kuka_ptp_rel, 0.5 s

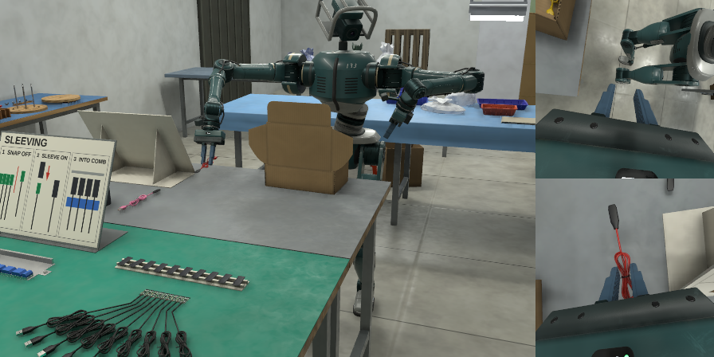R joints 101 55 -124 81 -89 39 20, 601 -375 876, 47 7 -88, 14 -99 0, 19. L joints 89 82 -90 122 -59 83 -50, 305 256 968, -24 -47 -85, -97 4 25, 34. Torso joints 374. Base. Camera 2332 595 1436, -88 -37 -31, -38 93 -2

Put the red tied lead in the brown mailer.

R: PTP_REL {A1 7.51, A2 15.48, A3 2.39, A4 26.74, A5 -9.61, A6 8.97, A7 2.26}
R: GRIP(0.3)
L: PTP_REL {A1 0.05, A2 -0.06, A3 0.03, A4 -0.12, A5 0.08, A6 0.10, A7 -0.01}
